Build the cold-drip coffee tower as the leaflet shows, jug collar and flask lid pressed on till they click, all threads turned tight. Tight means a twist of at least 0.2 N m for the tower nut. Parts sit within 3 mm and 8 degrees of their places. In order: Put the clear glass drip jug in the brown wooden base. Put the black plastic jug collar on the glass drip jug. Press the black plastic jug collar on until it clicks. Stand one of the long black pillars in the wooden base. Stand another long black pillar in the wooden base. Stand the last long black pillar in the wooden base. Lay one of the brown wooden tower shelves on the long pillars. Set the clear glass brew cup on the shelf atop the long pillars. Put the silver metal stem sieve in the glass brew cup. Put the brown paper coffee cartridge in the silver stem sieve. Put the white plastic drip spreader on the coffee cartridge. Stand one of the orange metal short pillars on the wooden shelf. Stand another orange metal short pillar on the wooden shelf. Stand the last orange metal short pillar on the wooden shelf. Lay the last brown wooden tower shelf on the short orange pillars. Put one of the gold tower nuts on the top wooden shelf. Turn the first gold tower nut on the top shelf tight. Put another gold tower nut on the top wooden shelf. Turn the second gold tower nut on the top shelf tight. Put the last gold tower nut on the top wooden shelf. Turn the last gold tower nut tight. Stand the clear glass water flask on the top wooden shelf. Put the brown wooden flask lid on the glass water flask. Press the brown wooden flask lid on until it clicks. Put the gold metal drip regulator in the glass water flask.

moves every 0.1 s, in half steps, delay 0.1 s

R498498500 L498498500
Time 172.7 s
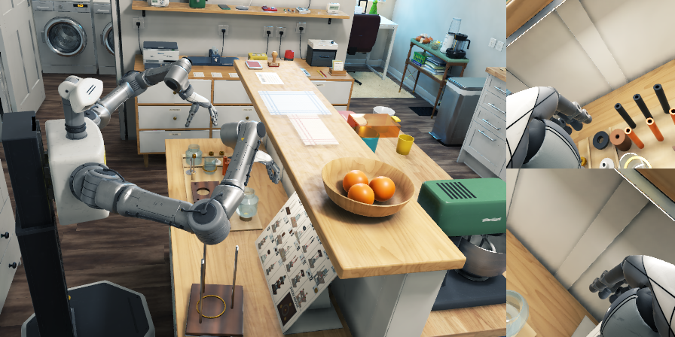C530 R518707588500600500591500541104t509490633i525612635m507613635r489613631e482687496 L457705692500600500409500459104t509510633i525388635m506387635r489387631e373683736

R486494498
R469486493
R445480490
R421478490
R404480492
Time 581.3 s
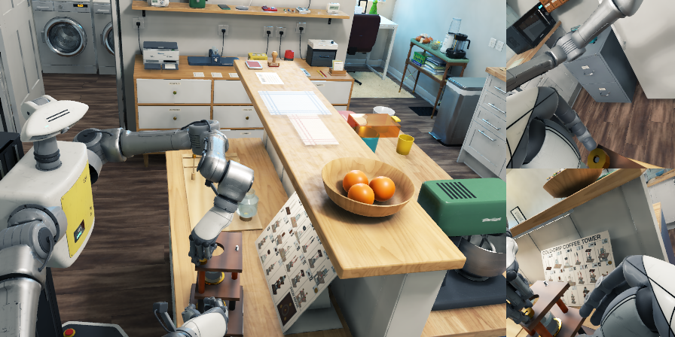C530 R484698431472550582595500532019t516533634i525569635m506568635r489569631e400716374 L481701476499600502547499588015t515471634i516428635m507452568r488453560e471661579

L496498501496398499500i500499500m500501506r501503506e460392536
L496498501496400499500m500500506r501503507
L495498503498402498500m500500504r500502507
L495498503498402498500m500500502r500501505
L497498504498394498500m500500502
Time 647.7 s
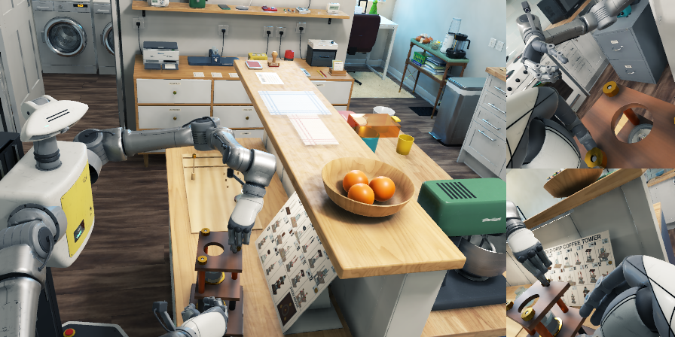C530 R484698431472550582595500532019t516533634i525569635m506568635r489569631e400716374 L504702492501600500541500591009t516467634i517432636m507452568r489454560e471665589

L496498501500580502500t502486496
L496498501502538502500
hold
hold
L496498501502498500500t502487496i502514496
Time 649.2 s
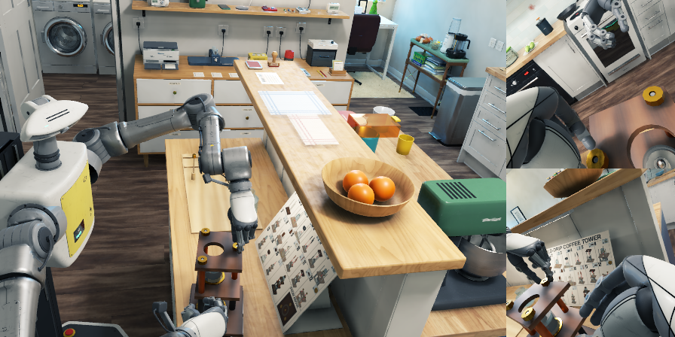C530 R484698431472550582595500532019t516533634i525569635m506568635r489569631e400716374 L504701492500600501459499591018t515473634i516427635m507452568r489453560e465650598

L498498502498392498500m500502508r500503507e484448457
L498498502498388498500m500501508r500502507
L498496502500386498500m500500506r500501506
L498498500503386496500i499501500m500500502e486462391
L498500500503388496500m500500502r500500502
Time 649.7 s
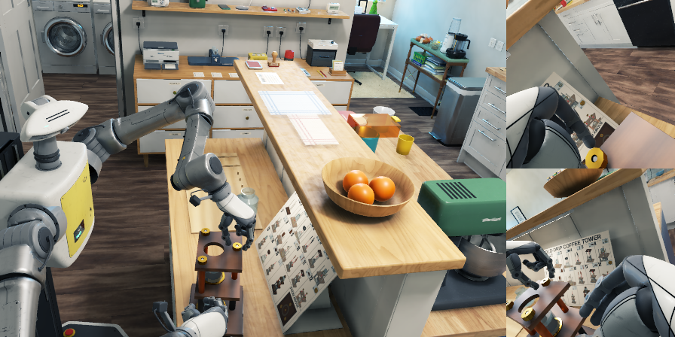C530 R484698431472550582595500532019t516533634i525569635m506568635r489569631e400716374 L503701492499600499401499515018t515473634i517425636m507453578r489457570e461636587

L498500502502386498500m500500502r500500501e480482376
L497502504504388499500
L498500502504420499500
L496498501504464499500
hold
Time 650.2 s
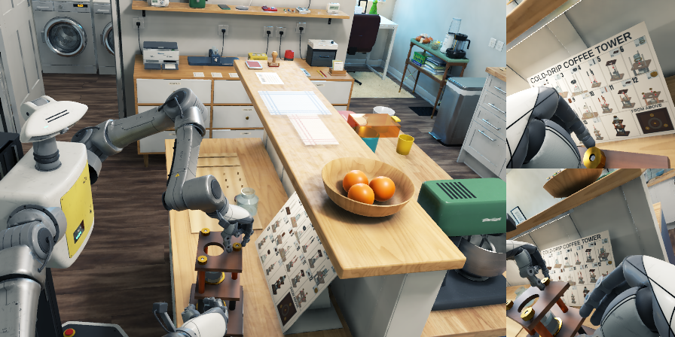C530 R484698431472549582595500532019t516533634i525569635m506568635r489569631e400716374 L504702492500600499424500435017t515473634i516426636m507454580r489457571e457632561

hold
hold
hold
Lt500499501i500504500
Lt500497501i500506500
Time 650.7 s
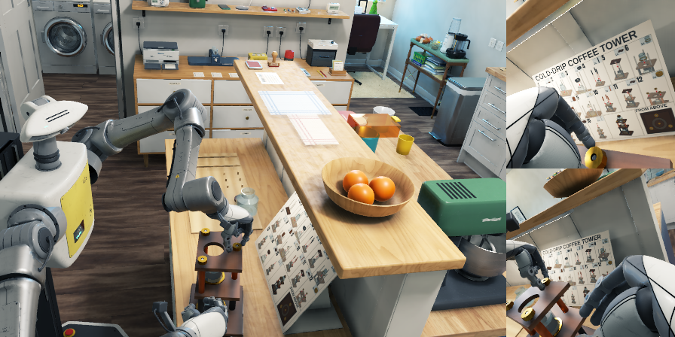C530 R484698431472550582595500532019t516533634i525569635m506568635r489569631e400716374 L504702492500600500425500434017t515473634i516426636m507454580r489457571e457632559

Lt501496501i501506500
L497498504500502500500t501495500i500502500
Lt501494500
L498500502500502500500t501494499i500501499
L498500502498502500500t500497499i501506499
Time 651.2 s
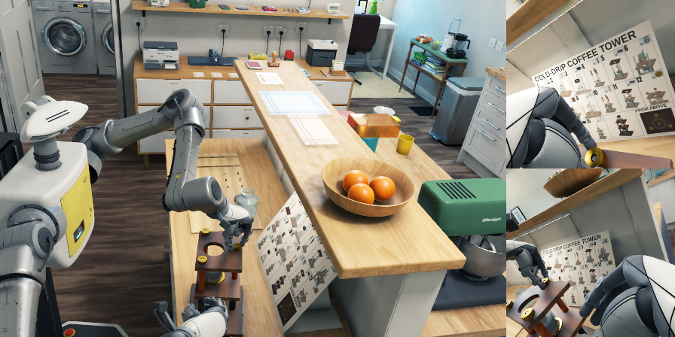C530 R484698431472550582595500532019t516533634i525569635m506568635r489569631e400716374 L504702492500600501424501435010t515468635i516429636m507453580r489457571e457632559

L497498504498508500500t501493498i502512497m500500498r500500498
L499498504500530500500t501488496i503518495m500500496r500500497
L498498502500556500500t501485495i502518494r500500497
L498498502500584500500t501484495i502517495m500500496r500500497e514502579
L498498502498602500500t501484495m500500497r500500497
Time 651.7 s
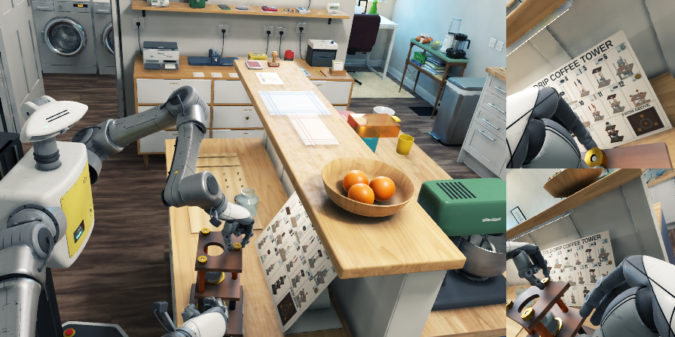C530 R484698431472549582595500532019t516533634i525569635m506568635r489569631e400716374 L504702492500600501409500460009t516467634i516432636m507453576r489457568e458632565

L496498501498610502500t501485496m500500497r500500497
L496498501498612502500t501485496m500500497r500499497e516538606
L498498502498614502500t501485496m500500497r500499497
L496498501498612502500t501485496m500500497r500499497e513546577
L498498502496606501500t501485496m500500497r500499497
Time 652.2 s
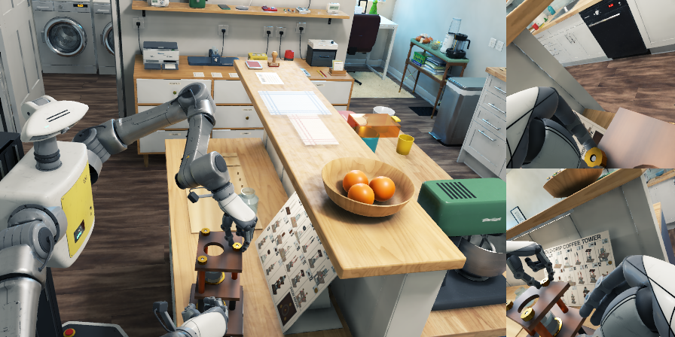C530 R484698431472550582595500532019t516533634i525569635m506568635r489569631e400716374 L504702492500600502417499556009t516467634i516432636m507453572r489456563e462638591

L498498502496602501500t501485496
L498498502498602502500t501485496m499499498r500499499e529582508
L498498502498604502500t501485496r500498499
L498498502499606504500t501484495m500499499
L496498501500610502500t501484495m500499499
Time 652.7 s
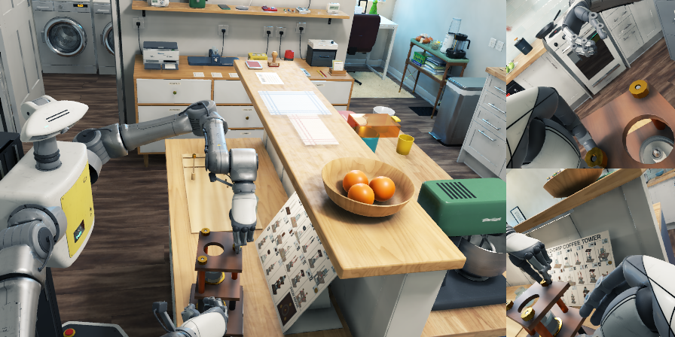C530 R484698431472550582595500532019t516533634i525569635m506568635r489569631e400716374 L504702492501600500497500600009t516467634i516432636m507452568r489454560e467655598

L496498501497584504500t501485496
L496498501499542504500t501485496
Lt501484496
Lt501484495
Lt501484495
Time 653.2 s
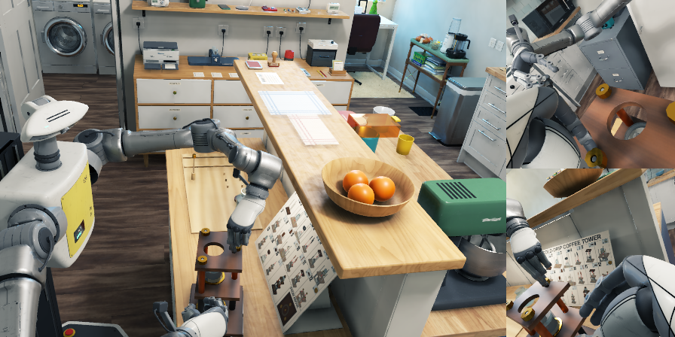C530 R484698431472550582595500532019t516533634i525569635m506568635r489569631e400716374 L504702492500600499544501590010t516468635i516432636m507451568r489453560e471665586

Lt501484495
Lt501484495
Lt501484496
Lt501484496
Lt501484495
Lt501484495
Lt501484495
Lt501489497i502511497
L496498501500496500500t500497499i500503499
L496496501500492500500t500501500i500499500
L495494503500486500500
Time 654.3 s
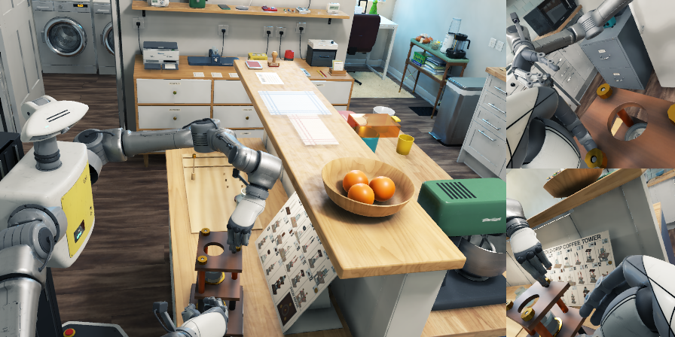C530 R484698431472550582595500532019t516533634i525569635m506568635r489569631e400716374 L504702492499600500542500591012t515469634i516432636m507451568r489453560e471665586

L495494503500472498500i500499500
L498494502500438498500t500501500i500499500e487464549
L497494504500406498500t500503500i500497500
L495494503498396500500t499505500i499494500m500500502r500502504
L495496503496396499500t500503499i500495499m500502508r500501505
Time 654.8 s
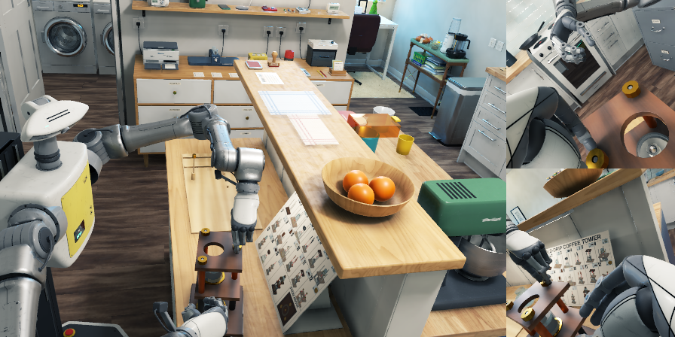C530 R484698431472550582595500532019t516533634i525569635m506568635r489569631e400716374 L504701492500600502490498599016t515472635i516429636m507451568r489453560e468657595

L498498502498398498500t500500499i500498500m500501505r500501506
L498500502498398498500t500499500m500501508r500501506
L496500499498396498500i500501500m500500506r500501505
L498498502500390498500m500500506r500502504e491456428
L500498502502388498500t500499500
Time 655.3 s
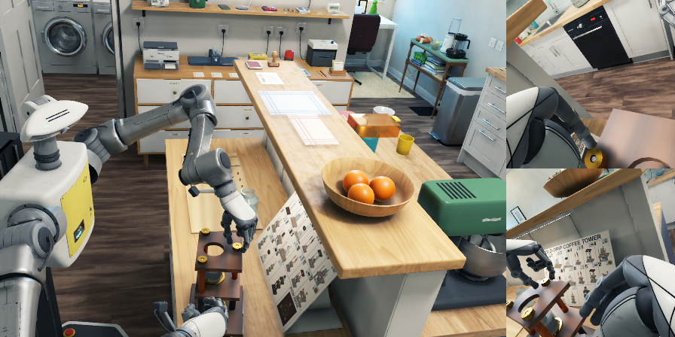C530 R484698431472550582595500532019t516533634i525569635m506568635r489569631e400716374 L503701492499600499413499550018t515474634i516425636m507453578r489455569e463641595

L498498502503388496500e486464391
L498502502503386496500r500500501
L498502502502388498500e482486376
L498502502504420499500
L496500501504464499500
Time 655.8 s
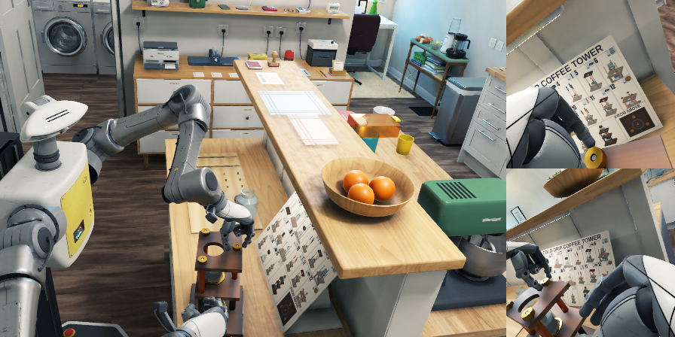C530 R484698431472550582595500532019t516533634i525569635m506568635r489569631e400716374 L504702492500600499411499455018t515473634i516426635m507453580r489457571e459633569

hold
hold
L497498504t500499500i500501500
L498498502t501496500i500504500
L498498502500502500500t501495500i500505500
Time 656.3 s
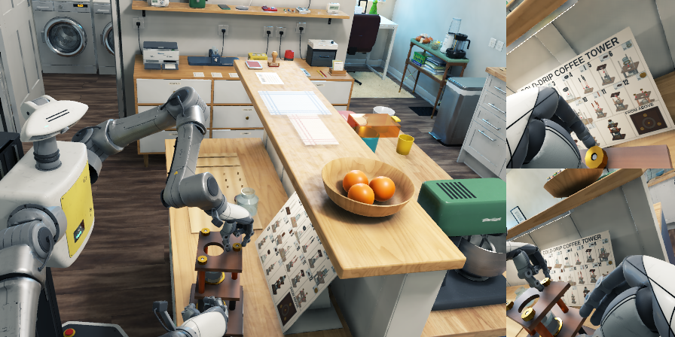C530 R484698431472550582595500532019t516533634i525569635m506568635r489569631e400716374 L503702492500600500415500448017t515472634i516426635m507453580r489456571e458633564

L497498504t501495500i500505500
L497498504500502500500t501496500i500501500
L497498504500502500500t501496500
L498498502500502500500t500497499i500505499
L497498504500510500500t500492497i501512497m500500498r500500497
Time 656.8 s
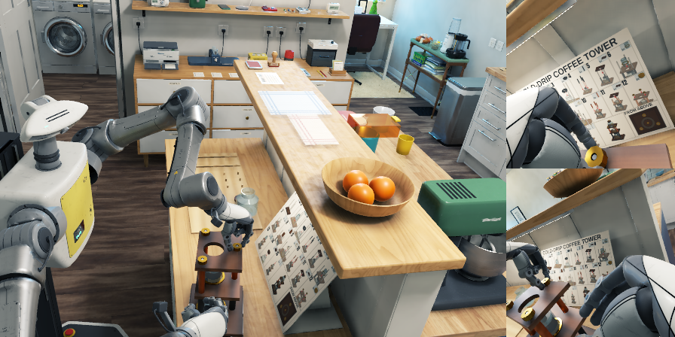C530 R484698431472550582595500532019t516533634i525569635m506568635r489569631e400716374 L503702492500600500414500449010t516467635i516428636m507453580r489456571e458633564

L497498504500542500500t501487496i502517495m500500496
L497498504500576500500t501487496r500500497
L497498504498600500500t501486496m500500497r500500497e518520598
L497498504498610502500t501486496m500500497r500500497
L496498501498612502500t501486496m500500497r500500497e515538599
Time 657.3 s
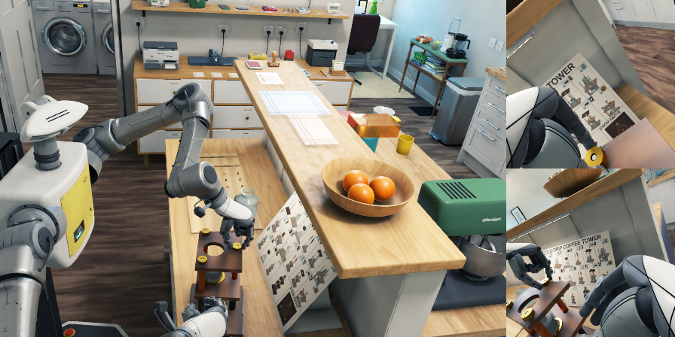C530 R484698431472550582595500532019t516533634i525569635m506568635r489569631e400716374 L503702492500600501400500505009t516466634i516431635m507453576r489456567e461634578

L498498502498606500500t501487496m500500497r500499497
L498496502496568499500t501487496m500500497r500499497
Lt501487496i503516495m500500497r500499497
Lt501487496m500500497r500499497
L496498501t501486496m500500497
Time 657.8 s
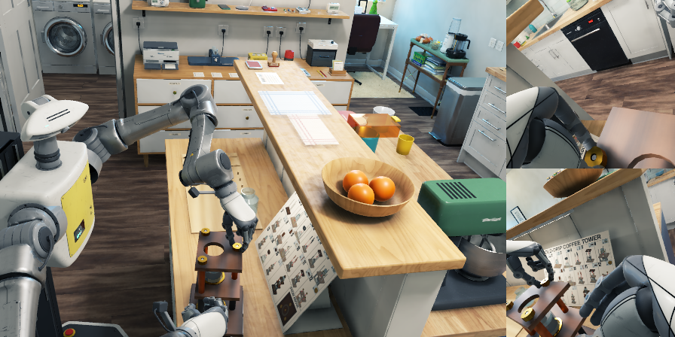C530 R484698431472550582595500532019t516533634i525569635m506568635r489569631e400716374 L504702492501600500421500561009t516466634i516431635m507453571r489455562e463641595

L496498501500508500500t501482494i503519493m500499498r500499499
L496498501500542502500t503469487i506532486m500499500
L496498501500578502500t505458479i508542477m500499500
L498498502498596500500t505459479
L496496499498598500500t505459479i509542477e529580496
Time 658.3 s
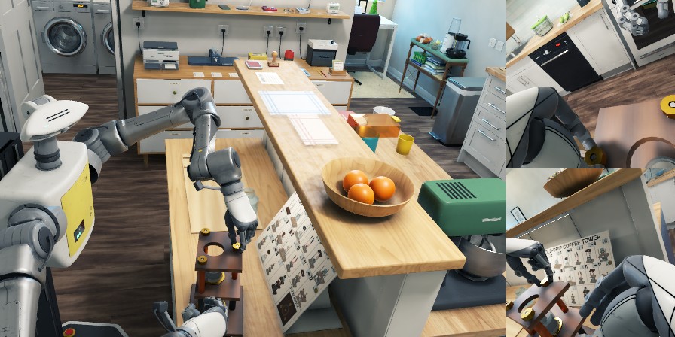C530 R484698431472550582595500532019t516533634i525569635m506568635r489569631e400716374 L504702492500600501448499586008t516465633i516431635m507452569r489454561e464645599

L496496499498574500500t505459479m500500499r500499499
L496496499498538502500t505459479
Lt505459479
Lt505459479
Lt505459479
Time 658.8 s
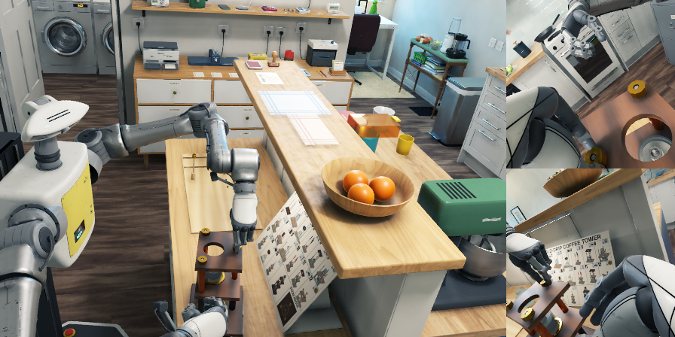C530 R484698431472550582595500532019t516533634i525569635m506568635r489569631e400716374 L504702492500600499489501599008t516465634i516431635m507452568r489453560e468657599

L496496499502528500500t505459479
L496496499502572498500t505459479
L496496499500574500500t505459479
L494496499500540502500t505459479
L494496499500512500500t505459479
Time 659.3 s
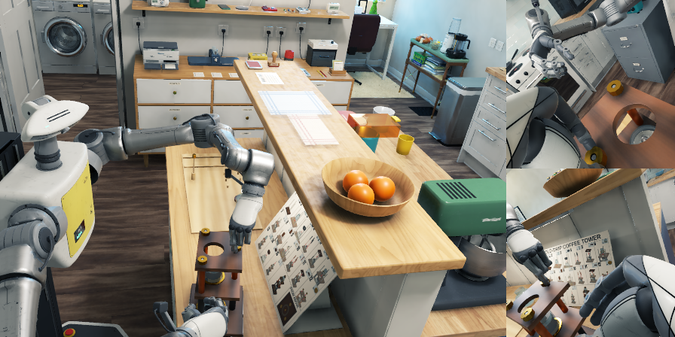C530 R485698431472550582595500532019t516533634i525569635m506568635r489569631e400716374 L504702492500600499527501596008t516466634i516432635m507452568r489453560e470663592

Lt505459479
Lt505459479
L496496499502526500500t505459479
L496496499502566498500t505459479
L494498497502568500500t505459479
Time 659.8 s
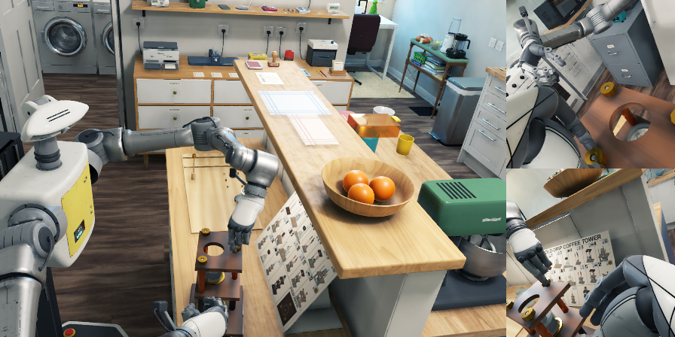C530 R484698431472550582595500532019t516533634i525569635m506568635r489569631e400716374 L504702492500600499541501591008t516465634i516431635m507452568r489453560e471665589

L494498497502538500500t505459479e500502445
L494496499t505458478
Lt505459478
Lt504460480i508540479
Lt501480493i503521493
L494494499t500500501i500500501
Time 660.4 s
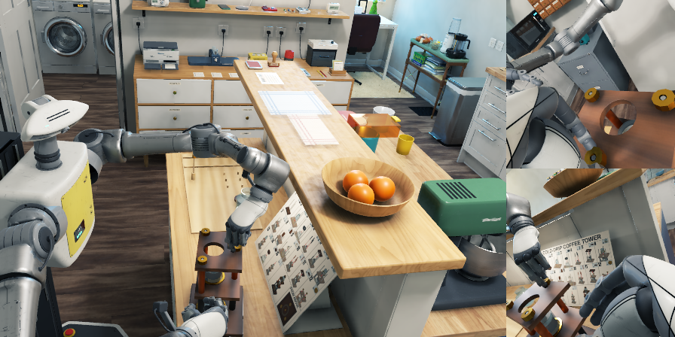C530 R484698431472550582595500532019t516533634i525569635m506568635r489569631e400716374 L504702492500600499562501579008t516466634i516431635m507452568r489453560e472667579

Lt500501500i500499500
hold
L498496502t500498499i500499499
Lt500498499i500498500
L498496502t500502499i500495500m500500501r500501501
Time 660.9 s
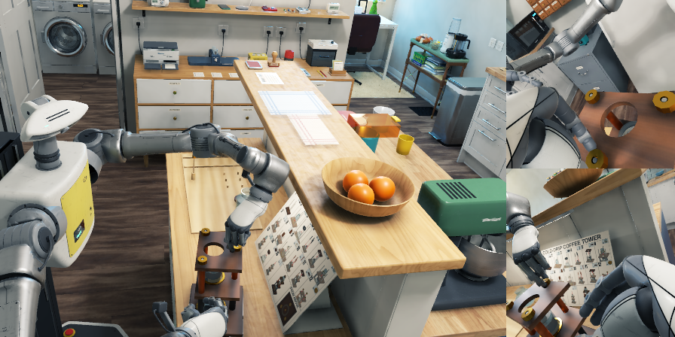C530 R484698431472550582595500532019t516533634i525569635m506568635r489569631e400716374 L504702492500600500562501578013t515470634i516430635m507452568r489453560e472666579

L496494501t500504499m500501506r500502505
L495482503r500503507
L497466504t500502500m499500506r500503507
L499464508500498500500t500500501i500501501m499500506r500501506
L498476514500496500500m500500502r500500504
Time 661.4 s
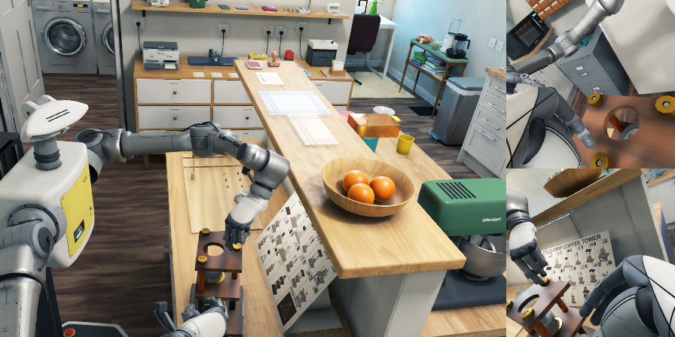C530 R484698431472550582595500532019t516533634i525569635m506568635r489569631e400716374 L504698492500600500562500578019t515474633i516425635m507453574r489456567e471664578

L498488516500496500500i500501500m500500502
Lm500500502
Lm500501504r500500501
Lm500500502
Lm500500502
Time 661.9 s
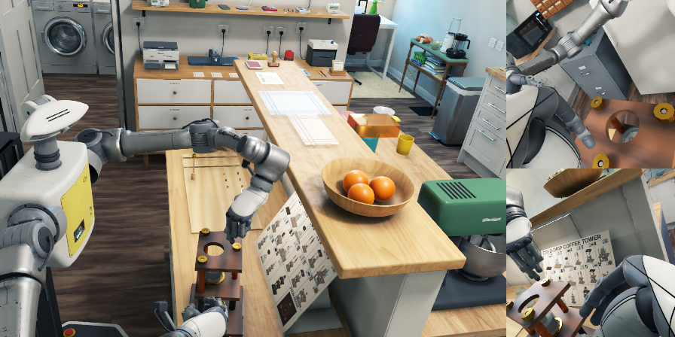C530 R484698431472550582595500532019t516533634i525569635m506568635r489569631e400716374 L504695494500600500561500580018t515473634i516426635m507453578r489457571e471663580

Lt500501500i500498501m500500502
Lt498509501i500488502m499498515
Lt496523502i503475502m498487536
Lt495531499i507469499m498457550
Lt496528497i505475497m498439539
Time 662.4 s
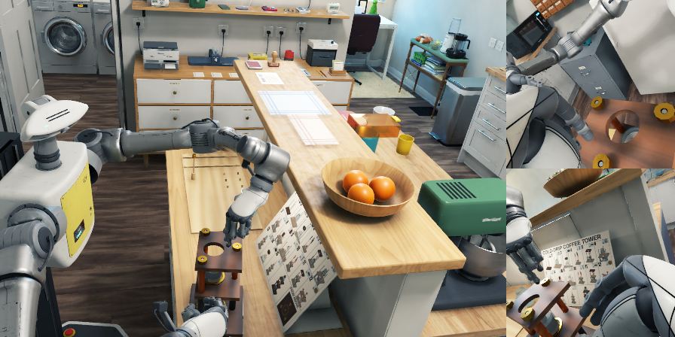C530 R484698431472550582595500532019t516533634i525569635m506568635r489569631e400716374 L504695494500600500561500580045t512488636i518407638m505448606r489457571e471663580

Li506486497m502450519
Lm502471503
hold
Lt500499500i501501500m501499499
L500496516500496500500t501494501i501506501m500505500
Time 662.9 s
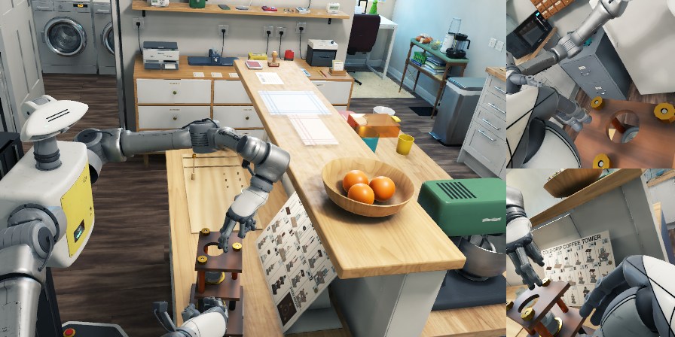C530 R484698431472550582595500532019t516533634i525569635m506568635r489569631e400716374 L504695494500600500561500580104t509510633i525388635m506388636r489457571e471663580

L501494536500492500500t501490501i500509501m500509500
L502496565500488500500t502489500i500511500m500510500e494498564
L505502590498482500500t502489500i500511500m500511500e492502590
L504508604500476500500t500495500i500502500m500503500e486508603
L504512610500474500500t501478499i499511500m500512499r500500497e480512606
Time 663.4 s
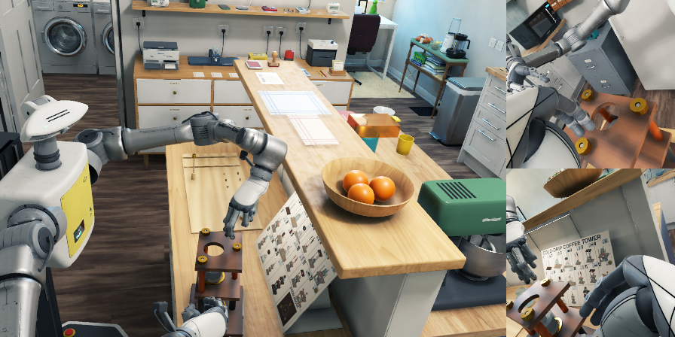C530 R484698431472549582595500532019t516533634i525569635m506568635r489569631e400716374 L505695508500600500551500586078t511496634i526402635m507401635r489457571e470663593

L504514610500472502500t500499500i500502500m500502500r500501500e472512605
L506514608500468502500t500490500i500505500m500506500r500500499e467508600
L506516604500466500500t499509500i501497500m500497500r500500502
L505518602500464500500m500498500
L503518598500464500500
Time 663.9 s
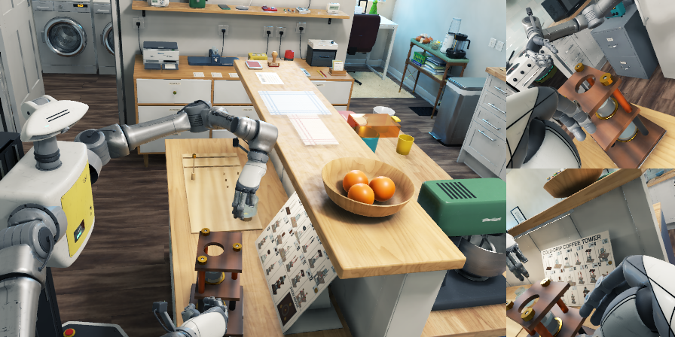C530 R484698431472550582595500532019t516533634i525569635m506568635r489569631e400716374 L507700536501600500524500597067t512489634i526406636m507406635r489457571e461665622

L504516594500464500500e450500575
L504518592500464500500
L505518590500462500500
L505520590500462500500
L504522592500464500500
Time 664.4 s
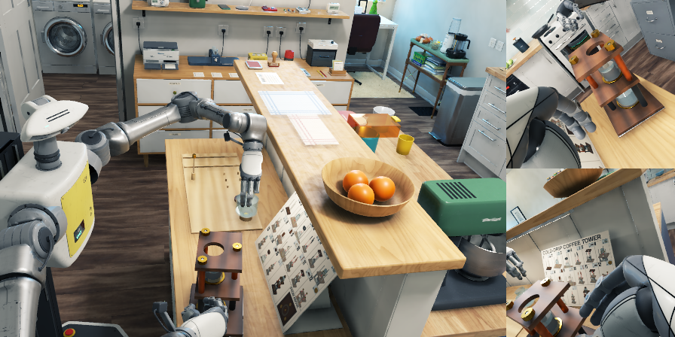C530 R484698431472550582595500532019t516533634i525569635m506568635r489569631e400716374 L508705561501600500490501600073t511493634i526405636m507404635r489457572e447666644

L504524594500464500500e444500552
L506526596500462500500e444496546
L505528598500464500500e445500542
L505534602500466500500e446502538
L504536604502468500500e448506535
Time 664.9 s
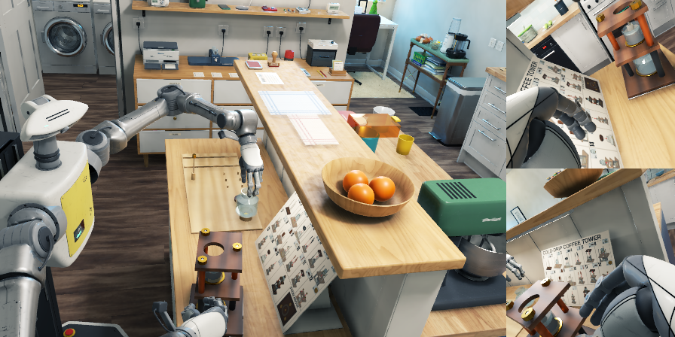C530 R484698431472550582595500532019t516533634i525569635m506568635r489569631e400716374 L510712586500600499458501591073t511493634i526405636m507404635r489457572e431666658

L505540602502470500500e453508529
L506546594500474500500
L505554584500478500500
L503552563500482498500
L500544538502486498500
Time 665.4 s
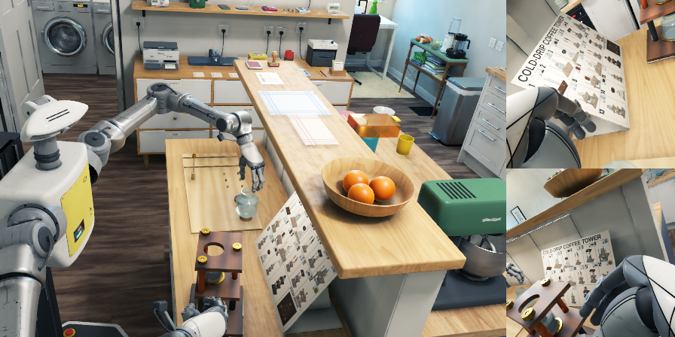C530 R484698431472550582595500532019t516533634i525569635m506568635r489569631e400716374 L512725610500600499437500578073t511493634i526405636m507404635r489457572e418668666

L498530516
L497512504
hold
hold
hold
hold
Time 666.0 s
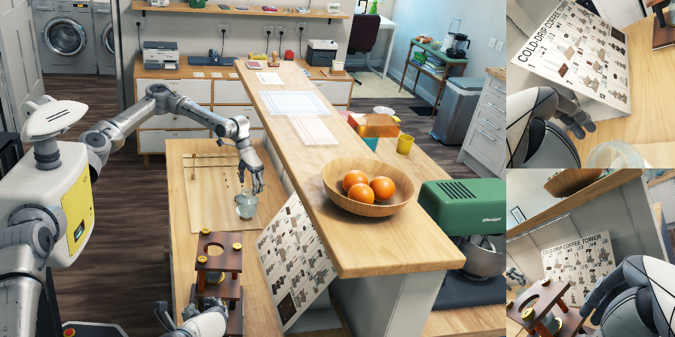C530 R484698431472550582595500532019t516533634i525569635m506568635r489569631e400716374 L512730613500600500434500575073t511493634i526405636m507404635r489457572e416670667

L500498500
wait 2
L498500500t500499500
L498512500t501496500i500503500m500504500
L498526500t501495500i500504500m500505500
L498528500i500504500m500505500
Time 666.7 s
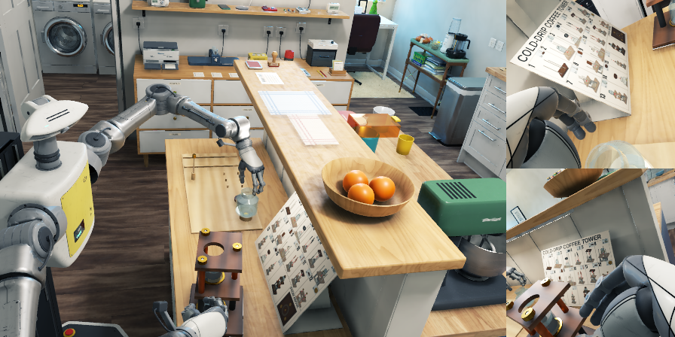C530 R484698431472550582595500532019t516533634i525569635m506568635r489569631e400716374 L512731613500600500434500575071t512492634i526405636m507405635r489457572e416670667

L496524499t500495500r500500499
L496516501t501483499i499508500m500508499r500500497
L498508502t500498500i500501500m500502500r500500499
Lt499504500m500499500r500500501
L498500500t499509500
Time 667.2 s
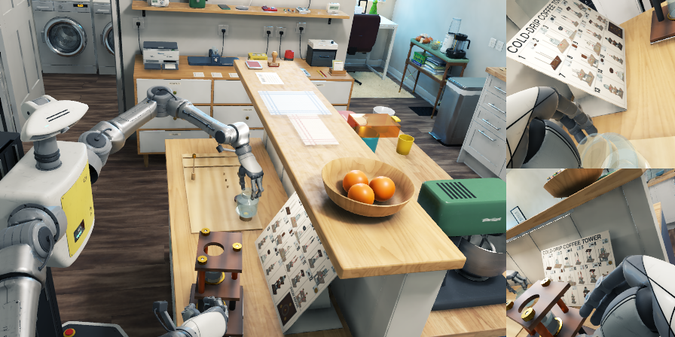C530 R484698431472550582595500532019t516533634i525569635m506568635r489569631e400716374 L512736613500600500434500575052t513481634i525413636m507413635r489457570e417672667

Lt499507500
Lt500502500
Lt500497500i500502500m500502500
L498500502t501494500i500505500m500505500
L498502502498498500500
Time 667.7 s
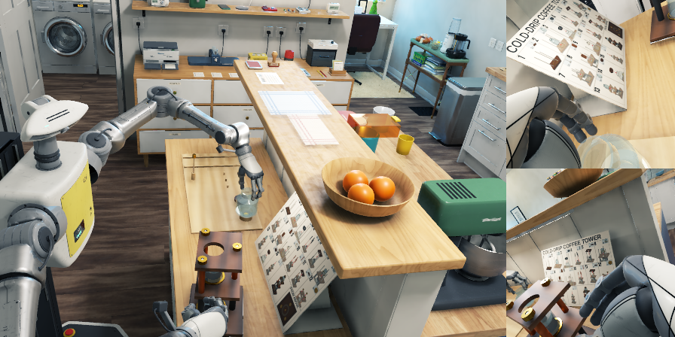C530 R484698431472550582595500532019t516533634i525569635m506568635r489569631e400716374 L512737613500600500434500575061t512488634i526411636m507411635r489457571e417672667

Lt501495500i500505500m500505500
L498498500500500500500t501496500i500505500m500505500
L498498500t500501500i500506500m500505500
Li500506500m500499500
Lt500494499i500502499m500502499
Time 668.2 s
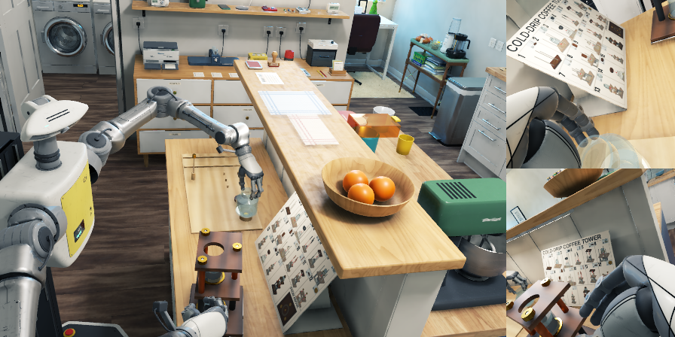C530 R484698431472550582595500532019t516533634i525569635m506568635r489569631e400716374 L512737613500600500434500575052t513486634i526419636m507417635r489457571e417673667

L496496501t501484498i499504499m500505499r500500497
L496478501t502476496i499508498m500510497
L498456500t502477496i499510498r500500497
L494450497t502478496i499512498m500512497r500500497e498478498
L485452490500498500500t501478496r500500497
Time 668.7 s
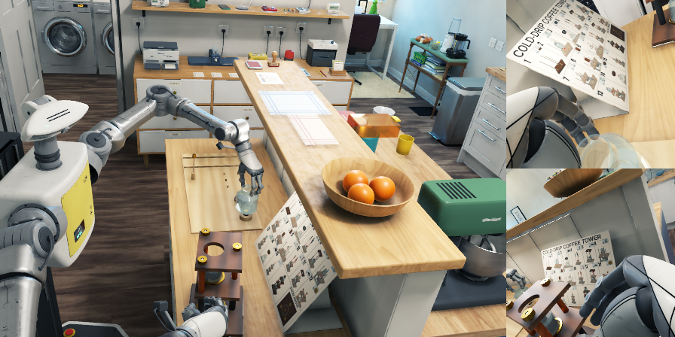C530 R484698431472550582595500532019t516533634i525569635m506568635r489569631e400716374 L512732613500600500434500575049t513483634i526419635m507417635r489457568e416671667

L468454473t502478496r500500497
L454454455500496500500t502478496r500499497
L447448437500494500500t502477496r500499497
L444444427500492500500t502477496r500499497
L445442421498492500500t502477496i498511498r500499497
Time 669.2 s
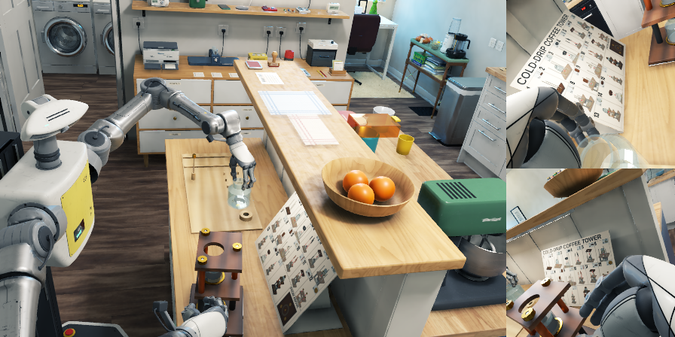C530 R484698431472550582595500532019t516533634i525569635m506568635r489569631e400716374 L502720602500600500431500572049t513483634i526419635m507418635r489456563e412665668

L450444420498492502500t502477496
L455442420500490502500t502477496r500499498
L458442419500490502500t502477496r500498499
L460442415498490500500t502477496e536478477
L463440413498488500500t502477496
